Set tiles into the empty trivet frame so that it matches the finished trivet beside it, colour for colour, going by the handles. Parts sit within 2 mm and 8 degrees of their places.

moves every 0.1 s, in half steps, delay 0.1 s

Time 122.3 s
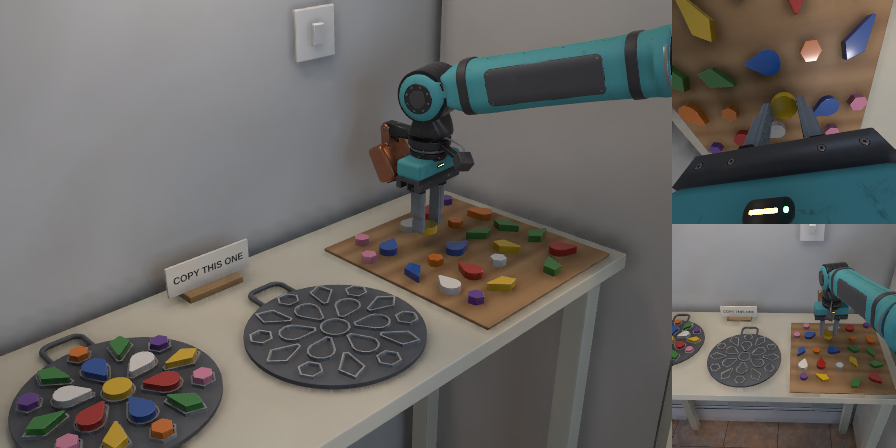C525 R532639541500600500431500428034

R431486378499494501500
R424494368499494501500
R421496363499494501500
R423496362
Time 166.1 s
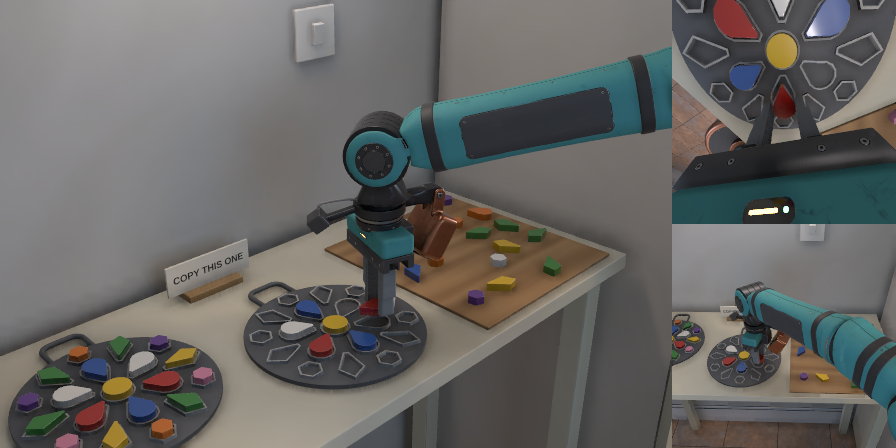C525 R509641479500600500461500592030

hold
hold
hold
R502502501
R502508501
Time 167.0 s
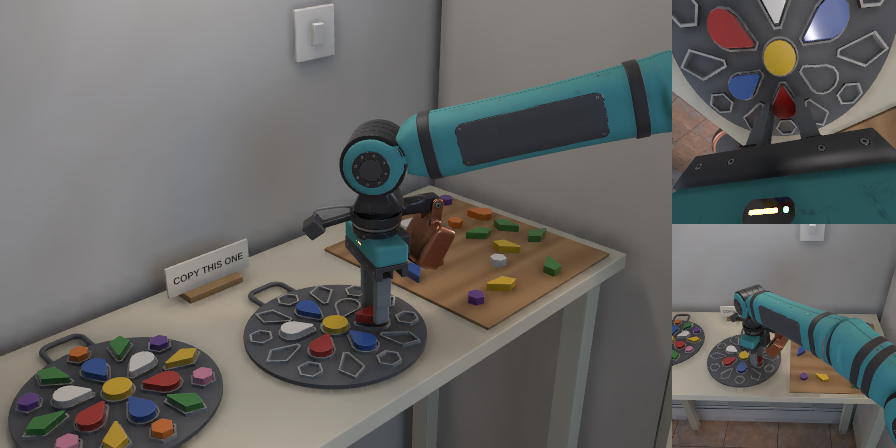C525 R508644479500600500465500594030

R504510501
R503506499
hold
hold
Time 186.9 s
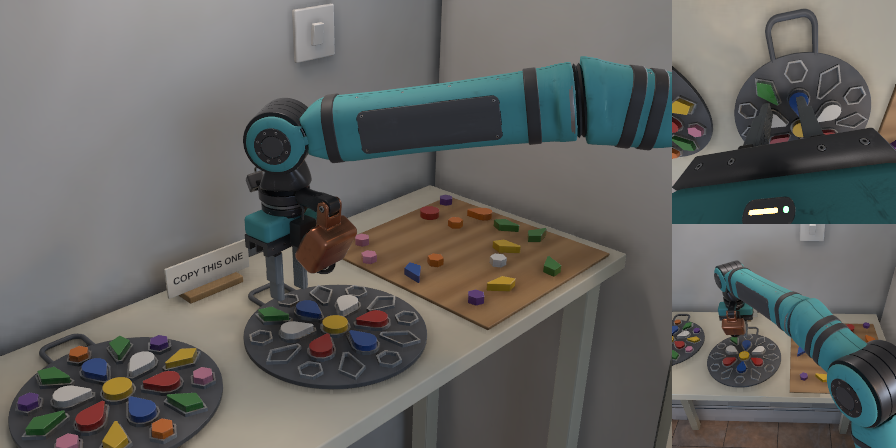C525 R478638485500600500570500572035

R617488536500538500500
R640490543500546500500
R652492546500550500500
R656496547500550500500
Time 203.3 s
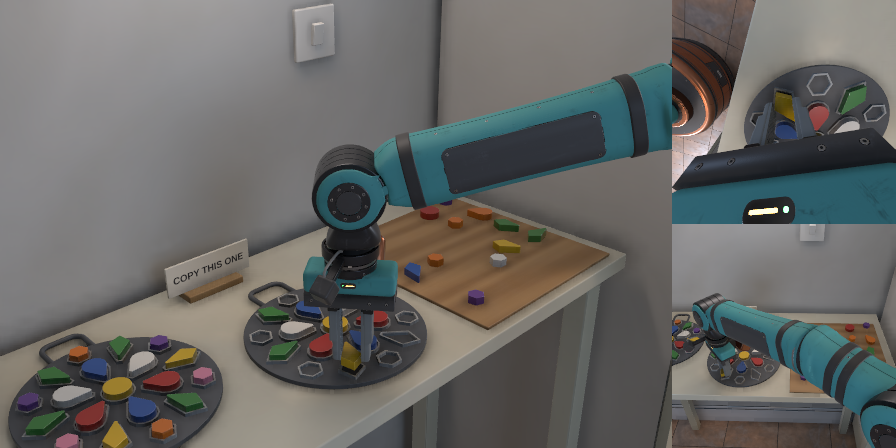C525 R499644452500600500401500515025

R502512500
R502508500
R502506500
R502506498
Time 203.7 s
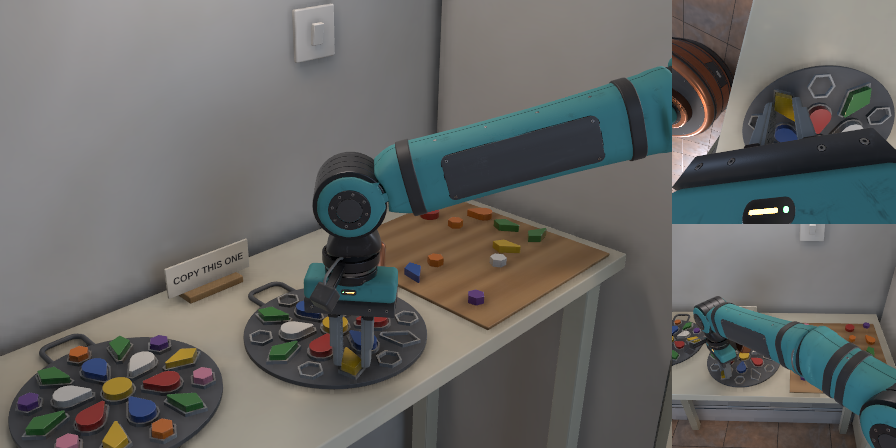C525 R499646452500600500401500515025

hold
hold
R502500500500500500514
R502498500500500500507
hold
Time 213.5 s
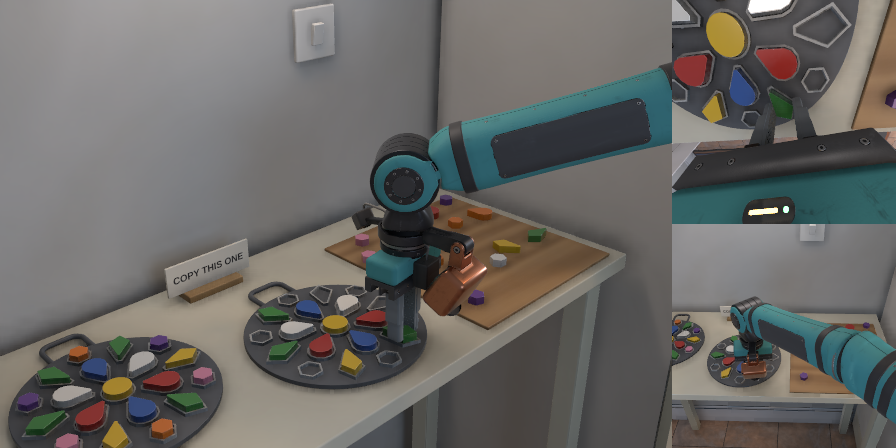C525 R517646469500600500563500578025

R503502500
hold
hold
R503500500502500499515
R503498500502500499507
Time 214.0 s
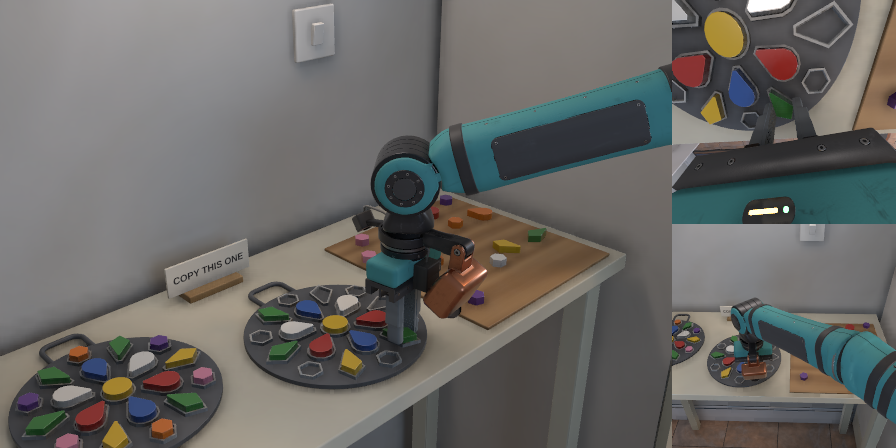C525 R517646469500600500563501578025

hold
hold
hold
hold
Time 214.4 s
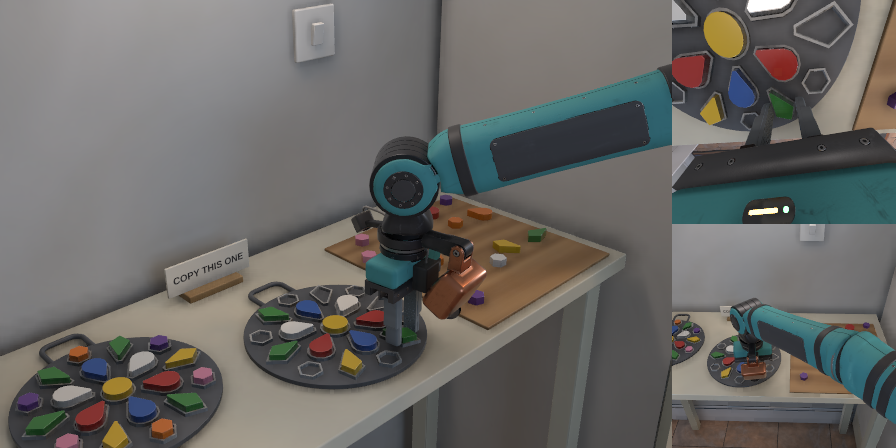C525 R517646469500600500563500578032

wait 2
R503488500
R503478500
R507460505498506501500
R511448514498514501500
R527448537498538501500
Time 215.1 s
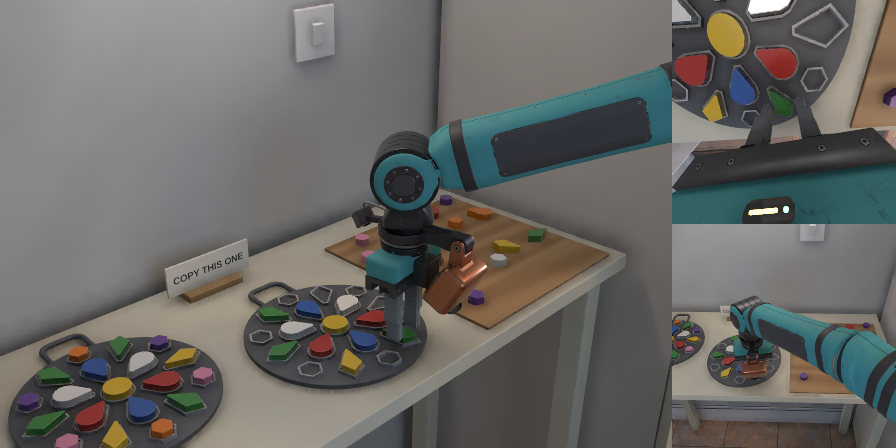C525 R517644469500600500563500577032

R545458559500562500503
R563474586500590500500
R577486600500606500500
R582494610500616500500
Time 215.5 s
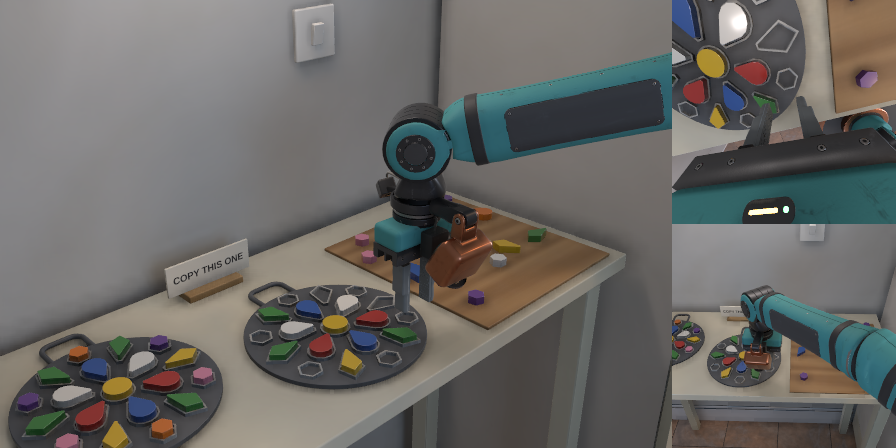C525 R522637477500600500583500556035

R585496614500620500500
R586496614502622499500
R586496616502622498500
R585498615502622500500
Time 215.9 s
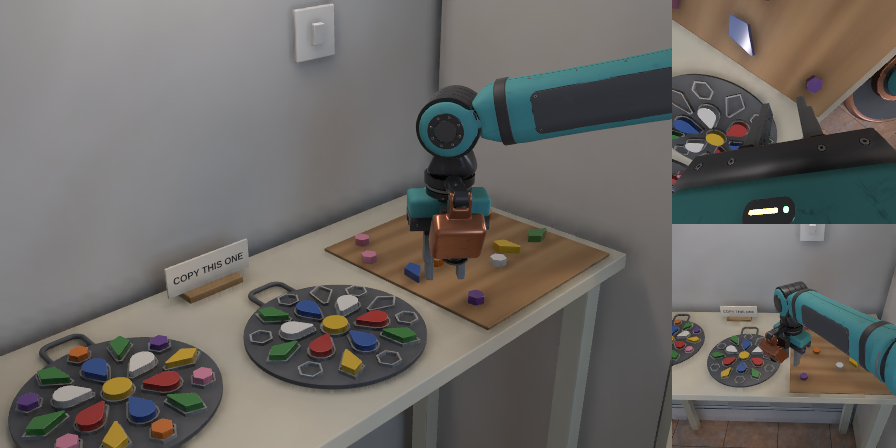C525 R535637495500600499600500494035

R585500616502622500500
R586502615502622499500
R585504617502622499500
R583510614500622500500
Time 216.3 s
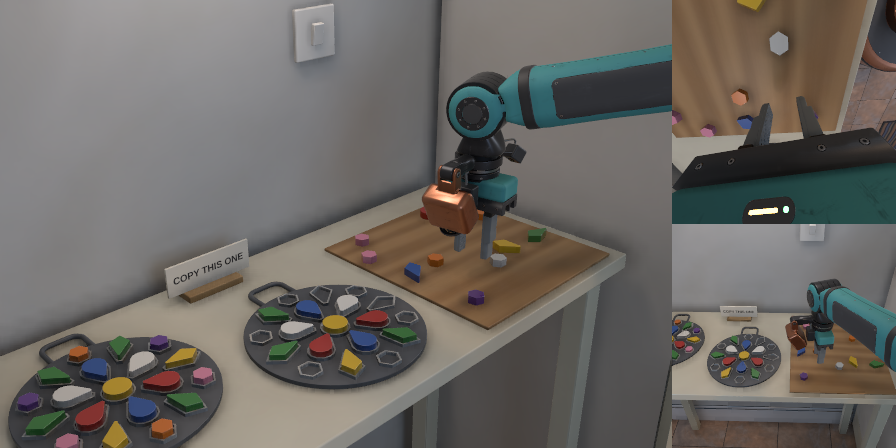C525 R548637513500600500573500432035

R581516608502618501500
R568518590502604501500
R553516570503586499500
R532510542502558498500
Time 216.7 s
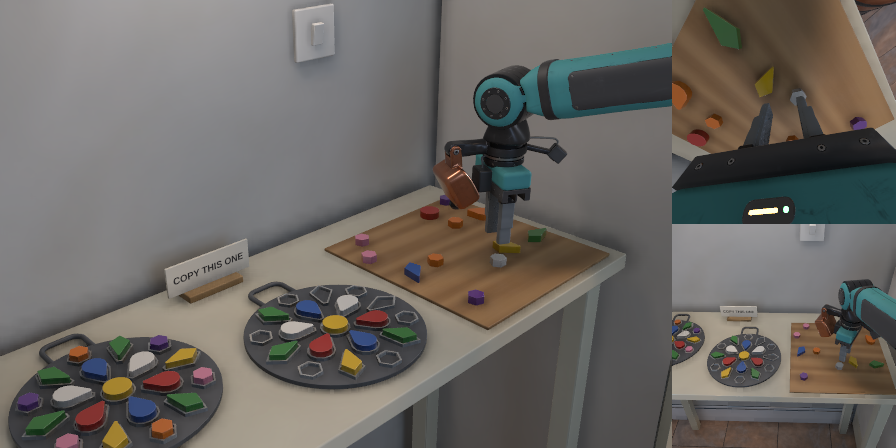C525 R561639531499600499516499401035

R517506523502534498500
R506502508
hold
hold
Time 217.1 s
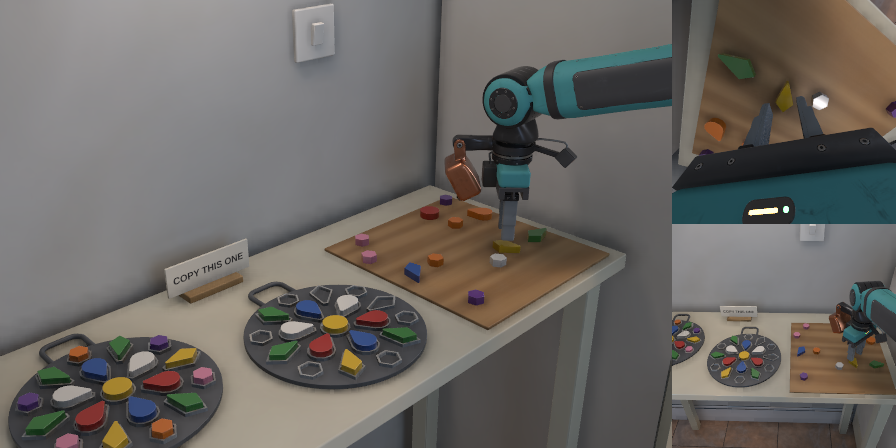C525 R565641537500600500489500401035

hold
R502506498
R502514498
R504522498
R502526498
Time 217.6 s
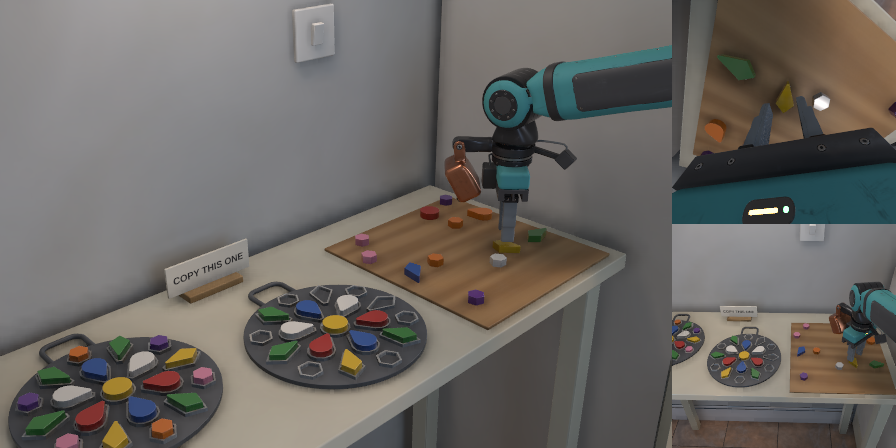C525 R565642537500600500489500401035

R502522500
R502518500
hold
hold
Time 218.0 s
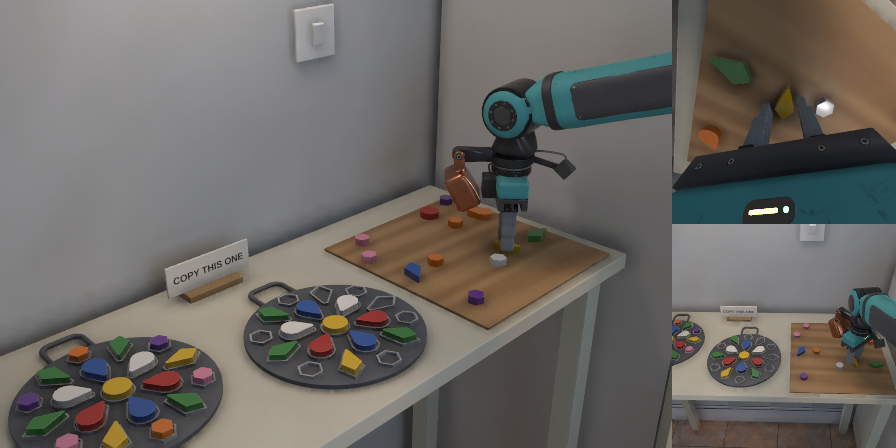C525 R565646537500600500489500401035

hold
R500498498500500500465
hold
hold
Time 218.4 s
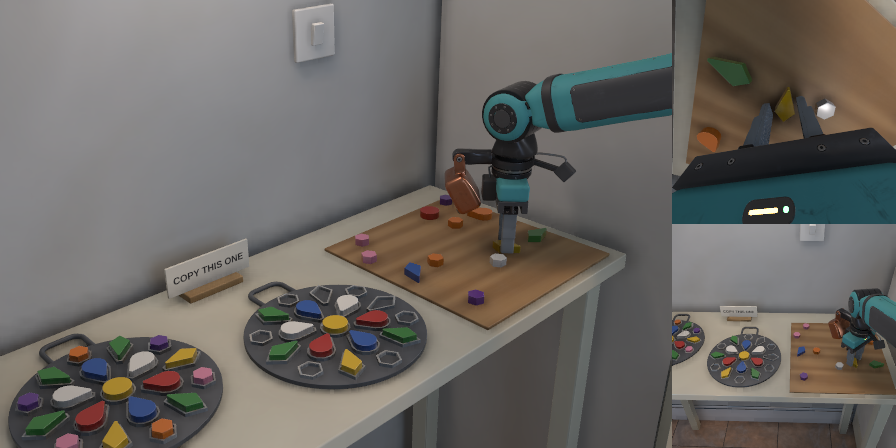C525 R565647537500600500489500401031

R502498500
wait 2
R502488500
R500478498
R495462494500506502500
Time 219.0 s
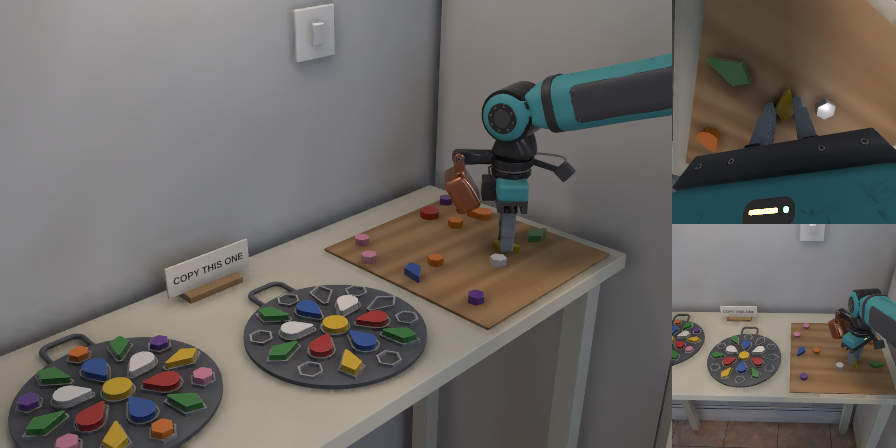C525 R565647537500600500489500401025

R486452485500514502500
R462452466500538500500
R436460444500564500500
R410474421500588500500
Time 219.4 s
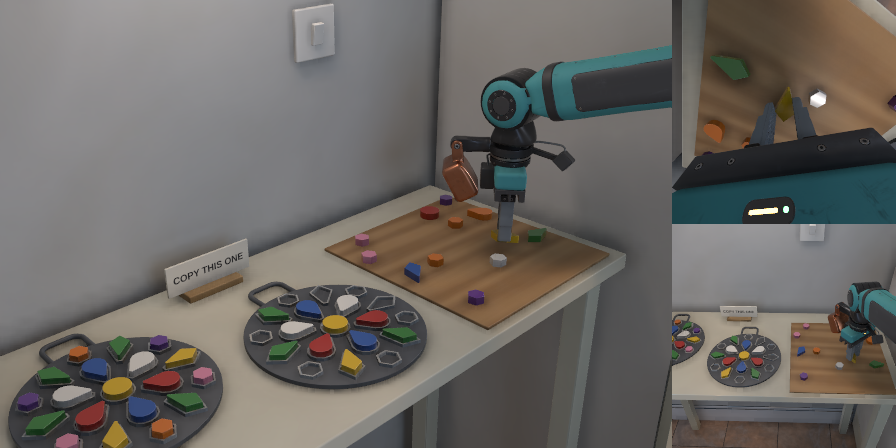C525 R563640535500600500482500402025

R393486410500604500500
R386494401501612502500
R382498399499618503500
R382500396500618503500
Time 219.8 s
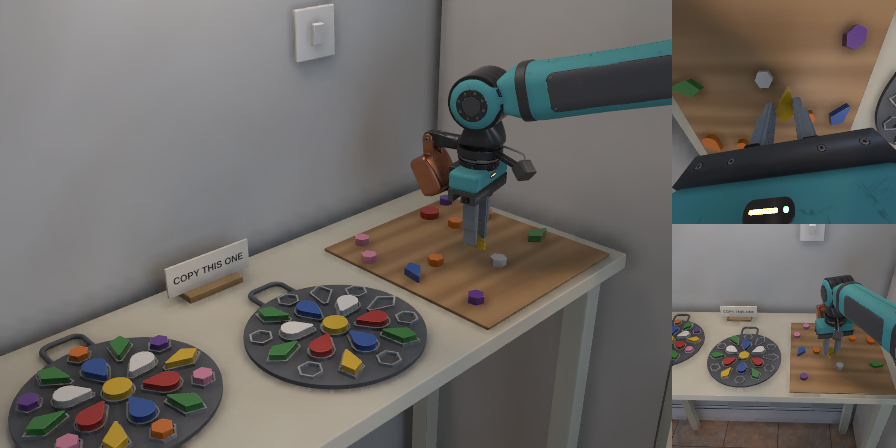C525 R547637522501600501435501424025

R380504397499620502500
R381510398499620502500
R382514400499620502500
R397516411500610502500
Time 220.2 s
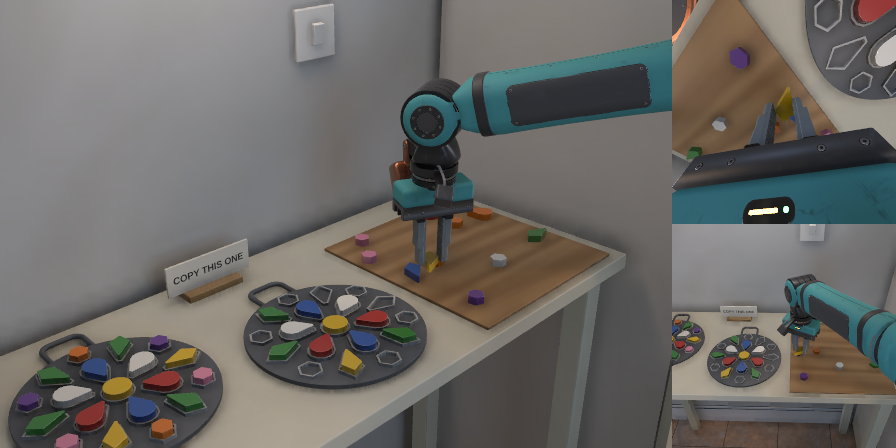C525 R528638505500600501402501481025

R420516428498596502500
R448514454498568502500
R473508476498542501500
hold
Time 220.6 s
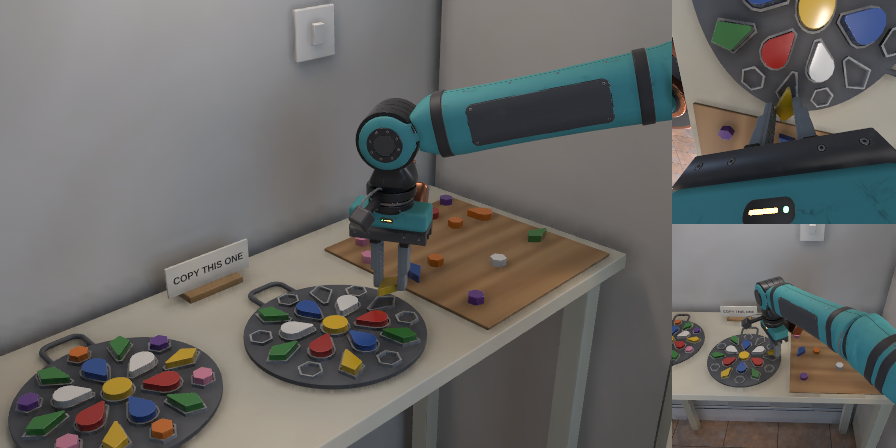C525 R513641493500600501407500536025

R498500496500508500500
hold
hold
hold
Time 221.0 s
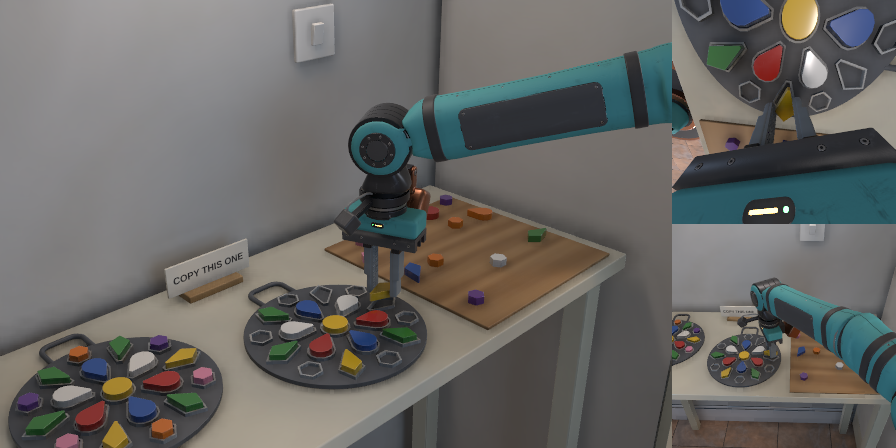C525 R511642491500600500410500544025

R502502499
R502508499
R502514499
R502516499
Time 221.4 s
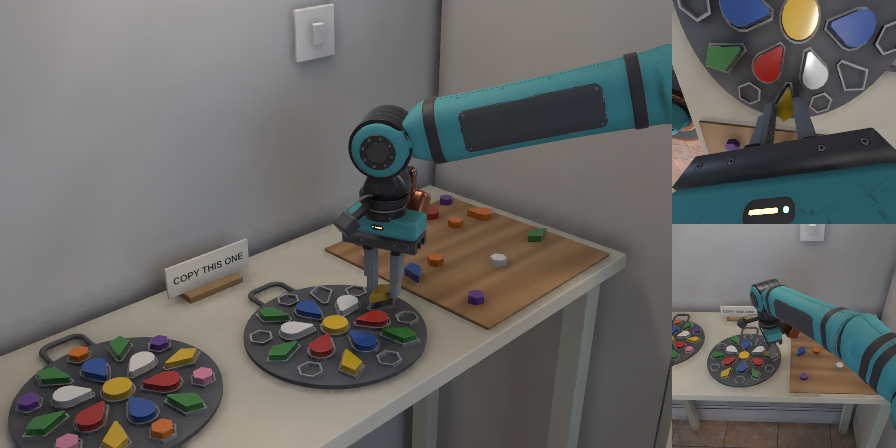C525 R511643491500600500410500544025

R502514499
R502512499
R502510499
hold
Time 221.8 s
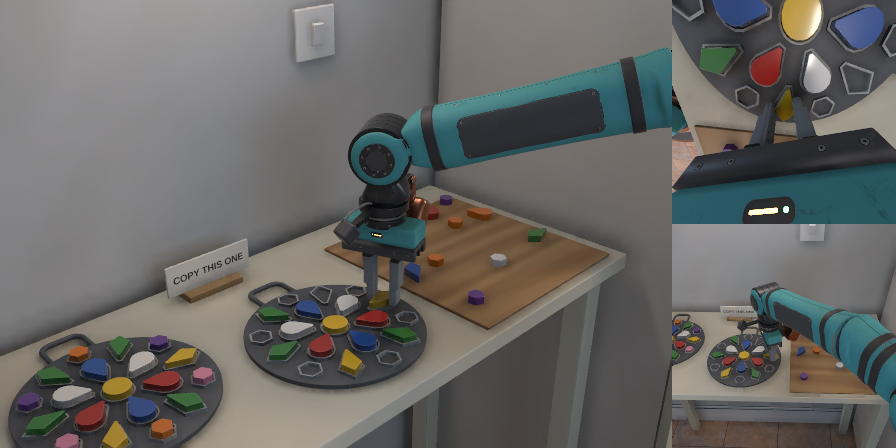C525 R511646491500600500410500544025

R502504499
hold
hold
R502500499500500500514
R502498499500500500507
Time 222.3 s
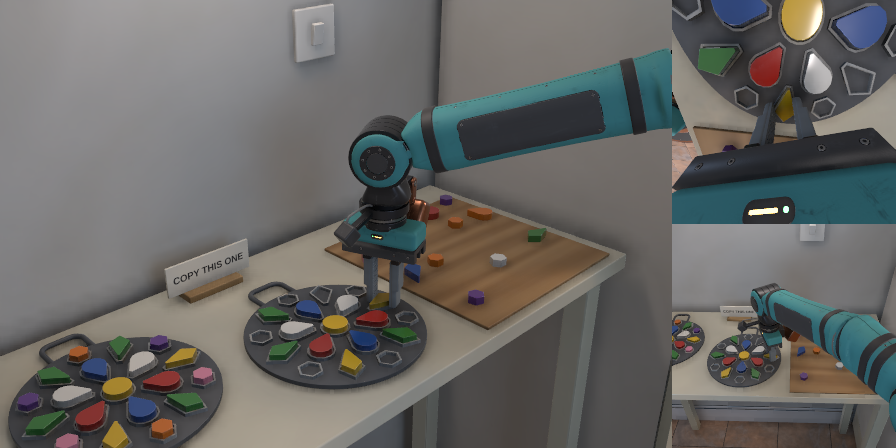C525 R511646491500600500410500544026

hold
R503494501
hold
hold
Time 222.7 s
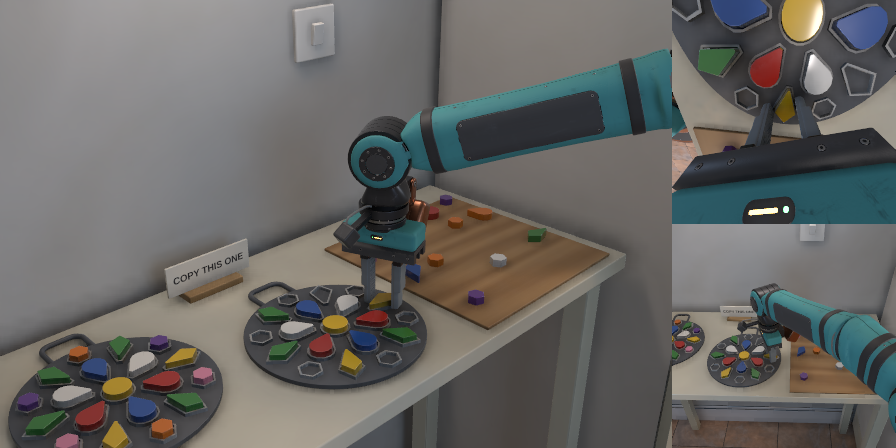C525 R511646491500600500410500544032

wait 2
R502488499
R503478501
R509460505498496501500
R517448512498488501500
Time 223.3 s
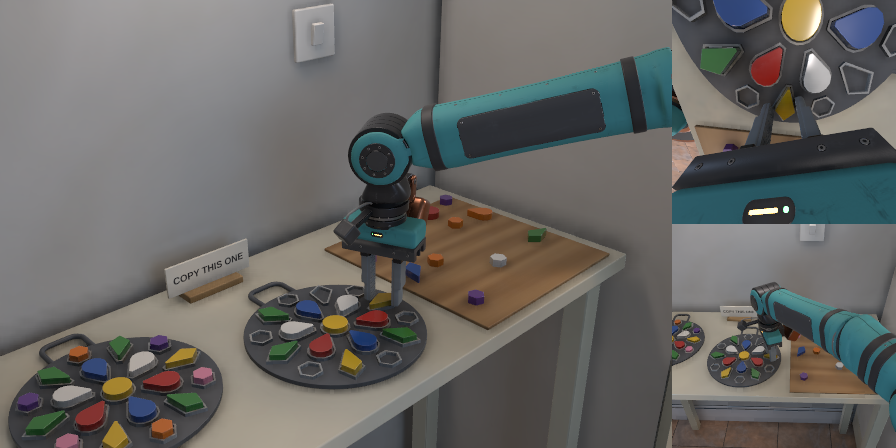C525 R511645491500600500410500544032

R541448529498466501500
R564458548496442502503
R591474569496420502500
R607486582494404502500
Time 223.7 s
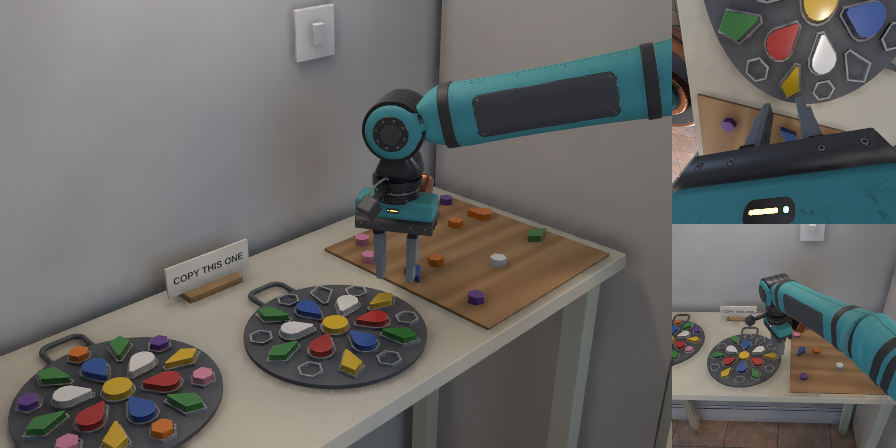C525 R518638496500600499403500525035

R617494590494394499500
R619496592494390498500
R620498592494390497500
R623498592495390497500
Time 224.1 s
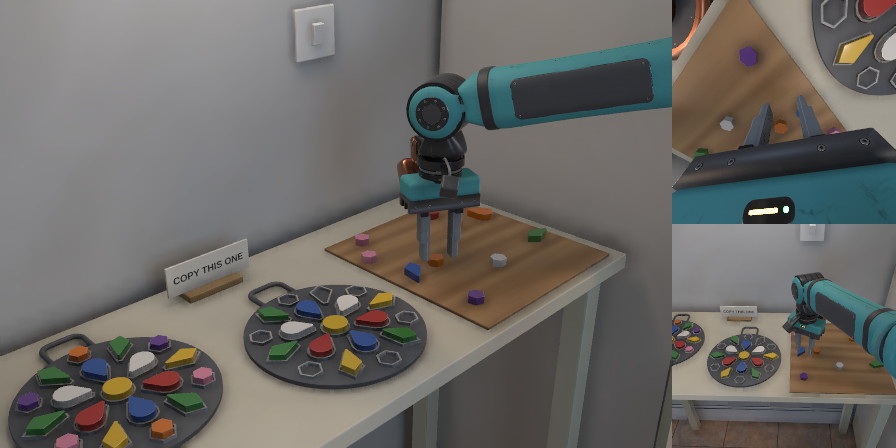C525 R535637510501600495405500468035

R623498593495390496500
R621498593496388495500
R621500592498388493500
R620504592499388493500
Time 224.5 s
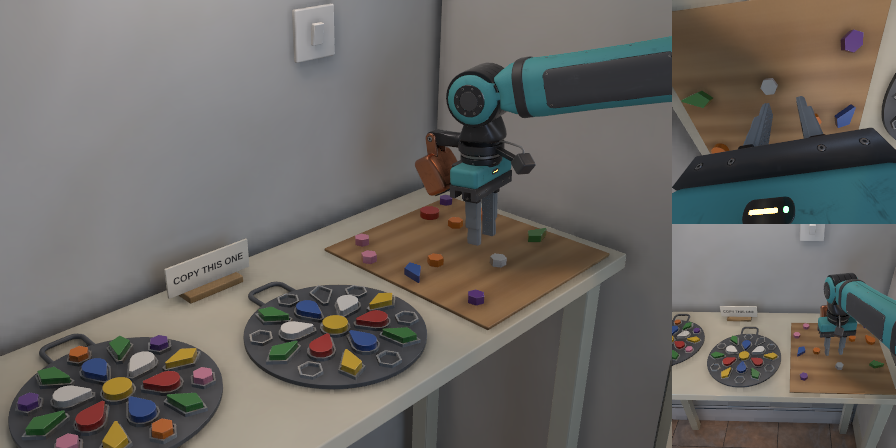C525 R555637525506600494442499419035

R620510591500390493500
R614516588501392493500
R596518574501404494500
R573518556501420494500
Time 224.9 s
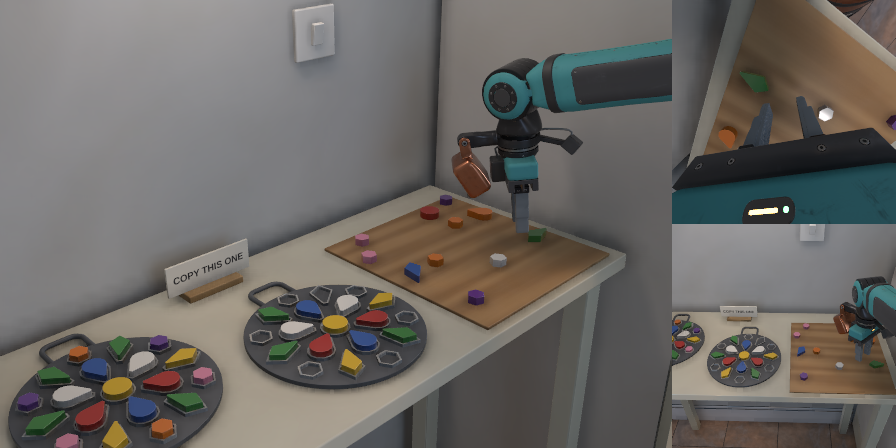C525 R573639540511599500499500400035

R546512535502446494500
R524506516503470496500
hold
hold
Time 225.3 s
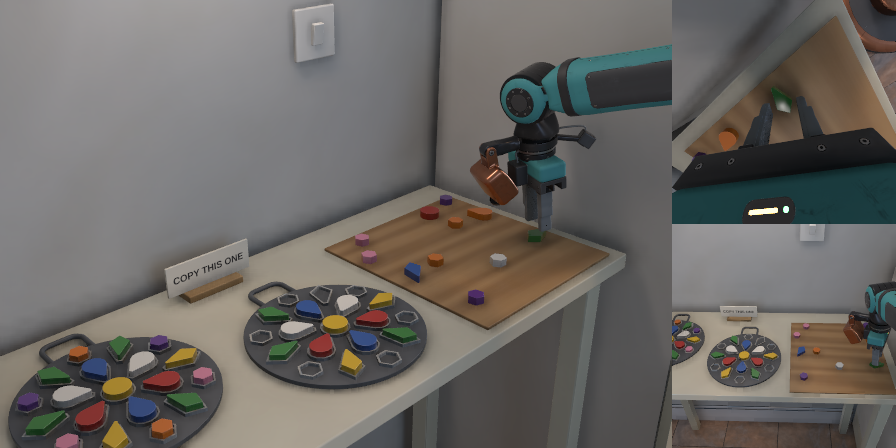C525 R581641546513599504529500404035

hold
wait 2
R500506500
R501514498
R501524498
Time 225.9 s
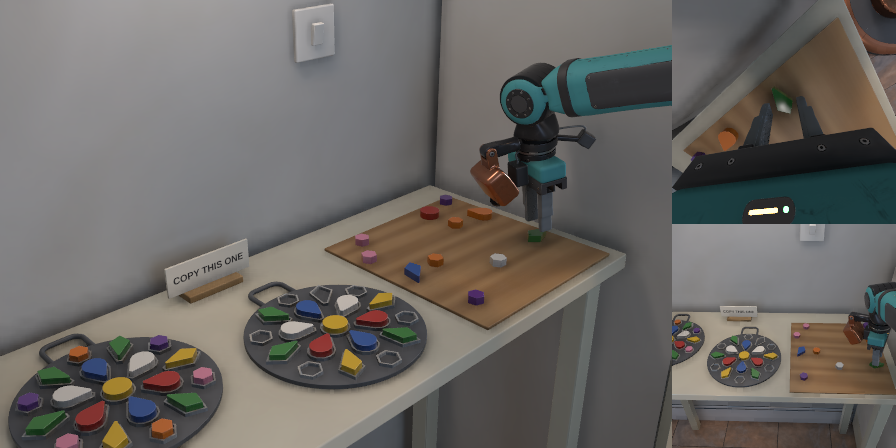C525 R581642546513599504529500404035

R501526498
R501522498
R502516499
R502508499
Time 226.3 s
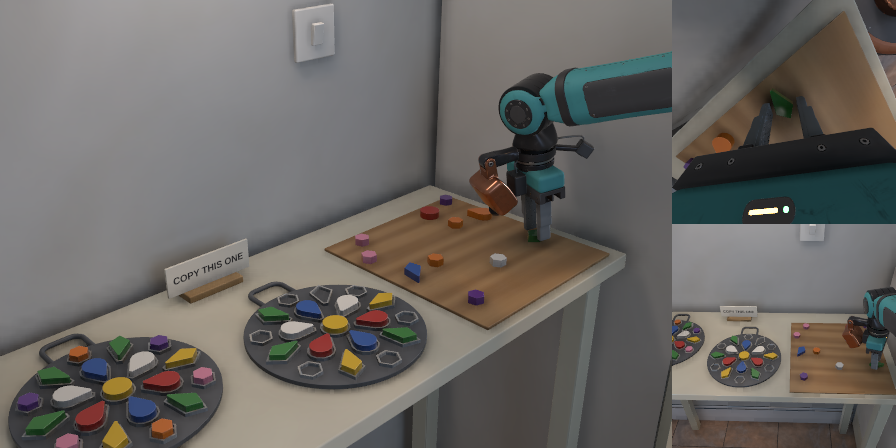C525 R581646546513599504529500404035

hold
hold
R500498500500500500465
hold
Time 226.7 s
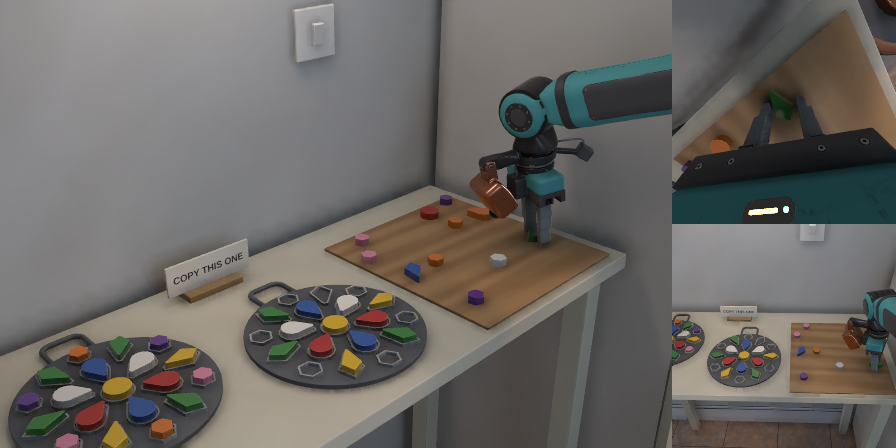C525 R581647546513599504529500404035

hold
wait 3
R502490499
R501480498500502500500
R495462494500504500500
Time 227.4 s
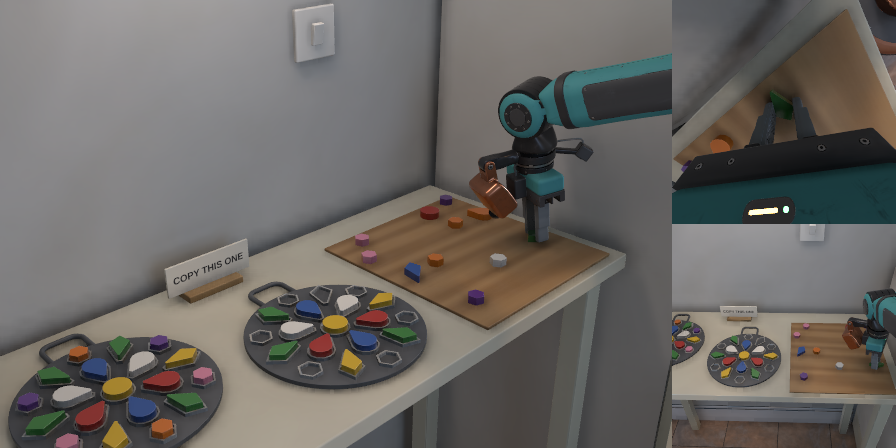C525 R581647546513599504529500404025

R485452489500510500500
R459452477500526500500
R429460463500544500500
R398474448500562500500
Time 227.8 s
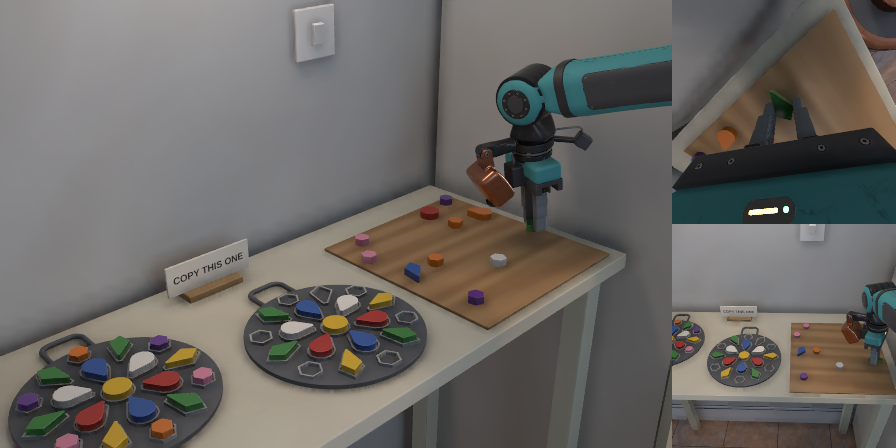C525 R578640545514599504524500403025

R377486437500574500500
R367494432500580502500
R363498428498584502500
R361498428498584502500
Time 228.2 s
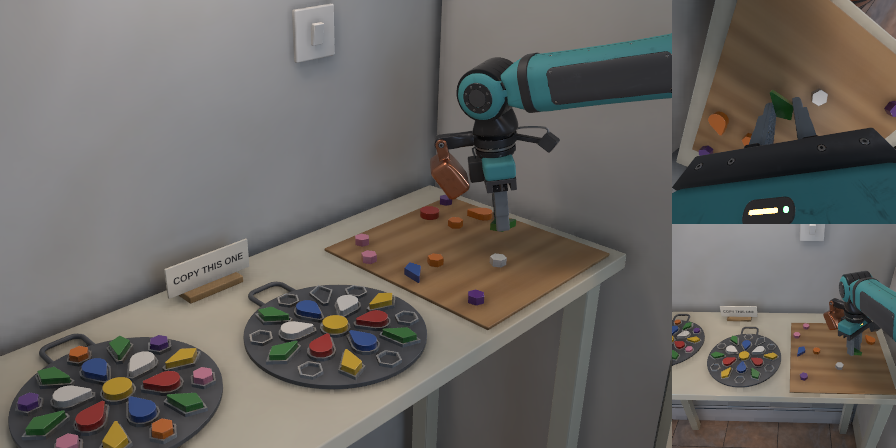C525 R560637536514599499487501401025

R360498428499584502500
R361498427499584503500
R363498428499586503500
R361498428498586501500
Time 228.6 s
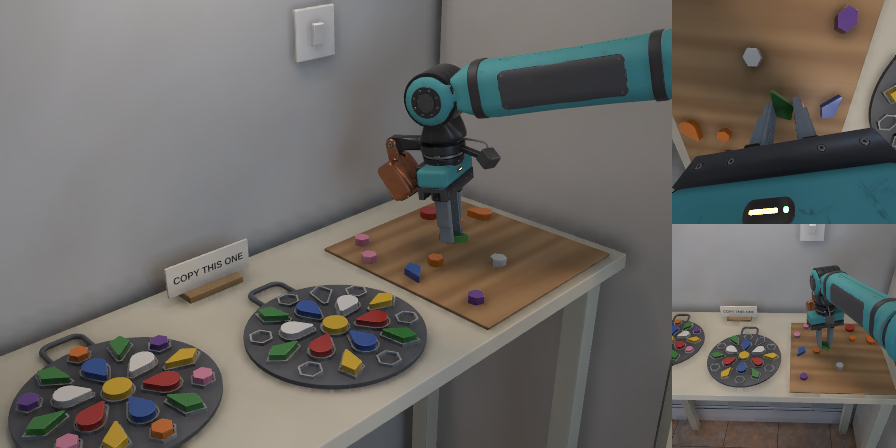C525 R538637524512599492443500418025

R363498429498586501500
R361500430499584501500
R362504428499584502500
R364510432499584502500
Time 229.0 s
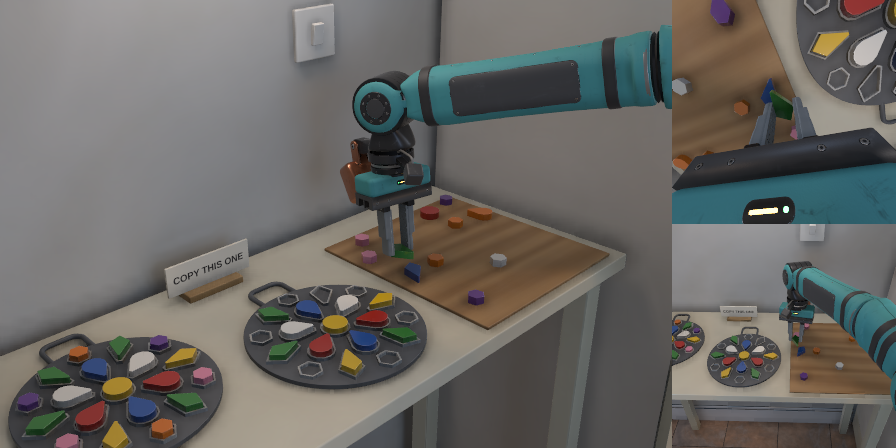C525 R515637513507599488412500453025

R369516433499582502500
R393518445499574502500
R417516458500562502500
R451510474500542502500
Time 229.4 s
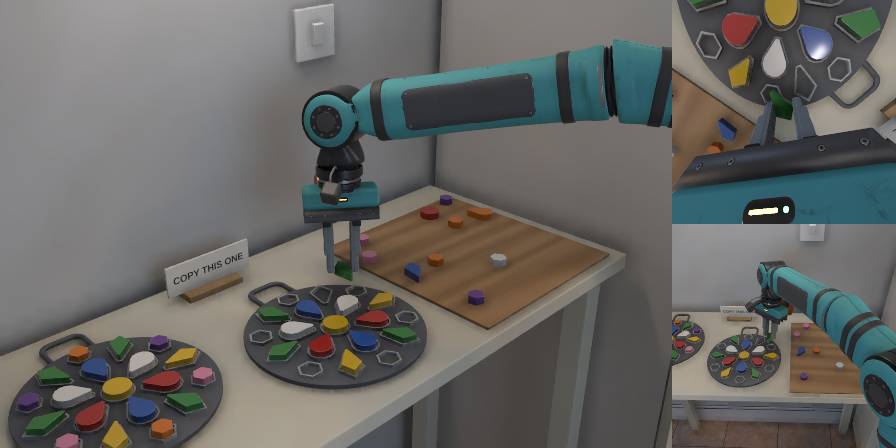C525 R494640502501599486400500497025

R475504487
R493502495500510502500
R500500500
hold
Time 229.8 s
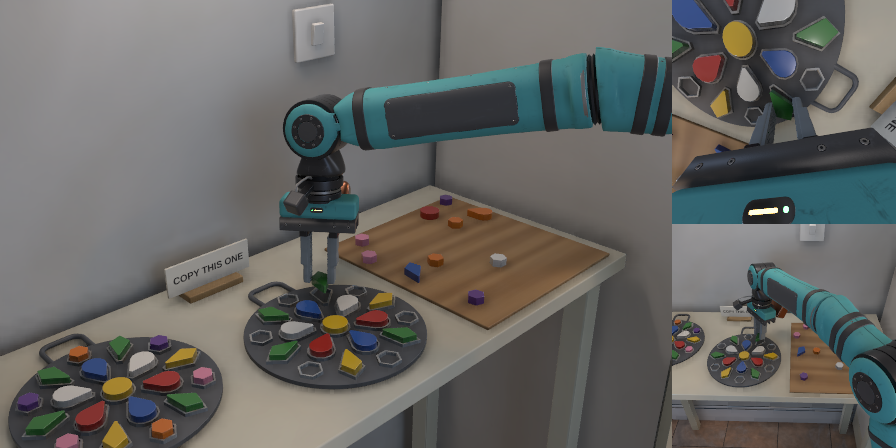C525 R487641499498599486401500515025

hold
R502502500
R502508498
R502514498
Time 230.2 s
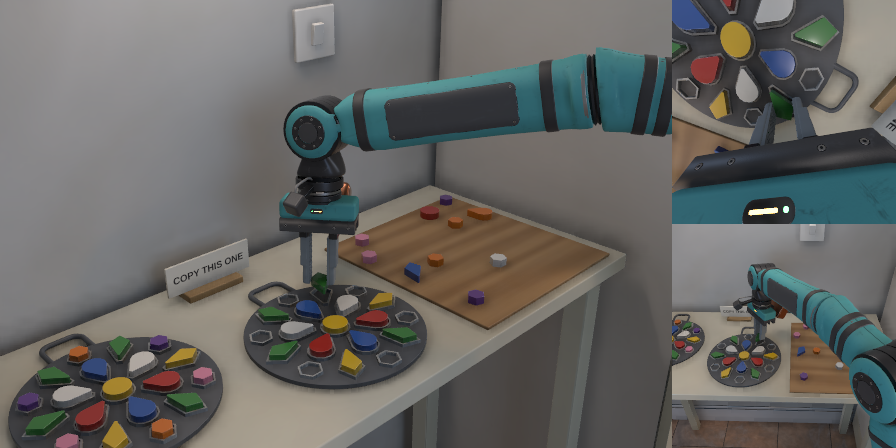C525 R487642499497599486401499516025

R502516500
R502514500
R502512500
R502510500
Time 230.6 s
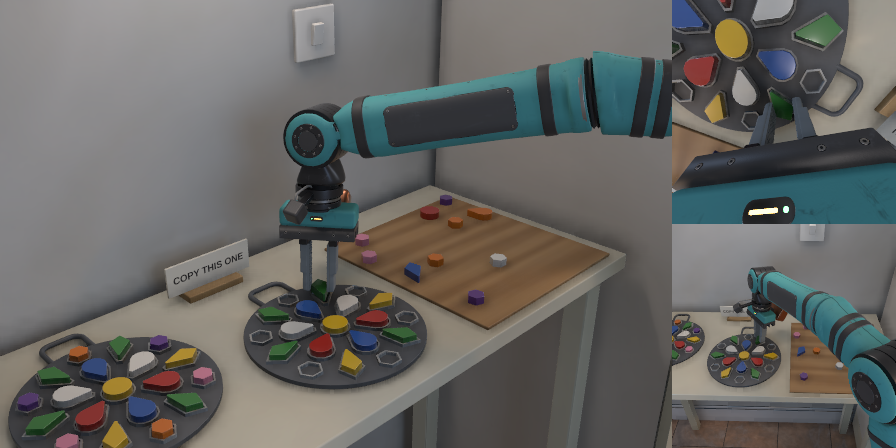C525 R487645499497599486401500516025

hold
R502506500
hold
hold
